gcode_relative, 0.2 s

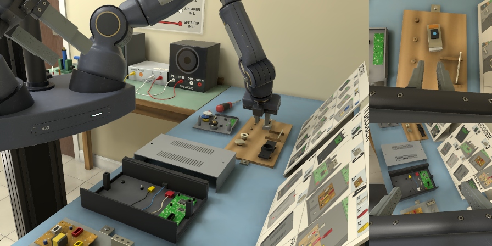R 415 -130 363, 24 70 -67, 95 -3 31, 110. L 398 562 59, -15 53 -83, 96 27 0, 22. Base. Camera 883 -364 454, -62 68 -38, 73 68 4

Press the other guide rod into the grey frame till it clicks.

T1 G91 G1 X0.2 Y-0.3 Z-0.1
T2 G91 G1 X39.5 Y6.4 Z0.0 A7.0 B2.0 C-1.5 S22.3
